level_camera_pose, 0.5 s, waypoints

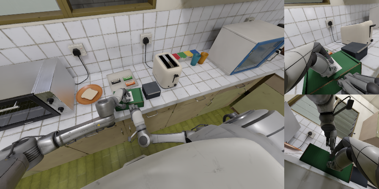R -82 642 364, -38 46 80, -8 -88 46, 6, tips 16 35 134, 17 66 135, 7 47 80, -11 44 71. L -92 601 425, 41 87 28, 2 30 -95, 4, tips 16 -36 134, 17 -67 135, 7 -47 80, -11 -43 72. Base. Head -23 53. Camera 693, 0 80 60, 100 0 0
R479661341462546580492412546006t500500500i500500500m500500500r500500500 L477650356541587528502530405004t500500500i500500500m500500500r500500500 B500500500 E500500

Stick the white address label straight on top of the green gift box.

R481660337462546580492412546025t498489500i499521499 L476647356541587528502530404018t498514502
